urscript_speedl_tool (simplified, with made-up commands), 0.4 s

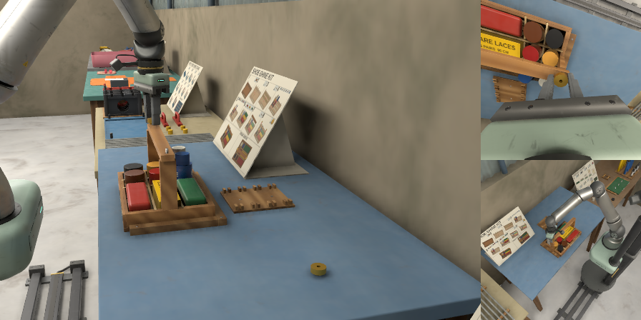R -227 263 1272, 0 100 0, -58 0 81, 27. Base. Camera 441, 0 28 96, 100 0 0

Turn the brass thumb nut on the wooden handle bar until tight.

speedl(in_tool([0.000, 0.000, 0.000, 0.00, 0.00, 0.43]), a=5)
rq_move(255)
set_base([0.000, 0.000, 0.000])
